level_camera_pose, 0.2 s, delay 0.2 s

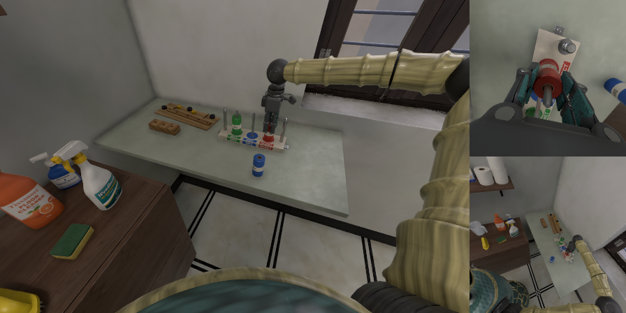R 159 467 690, 0 100 0, -34 0 -94, 42. Base. Head -13 44. Camera 1464, 0 69 72, 100 0 0
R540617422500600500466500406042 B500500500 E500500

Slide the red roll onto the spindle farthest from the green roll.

R540617422500600500466500406061
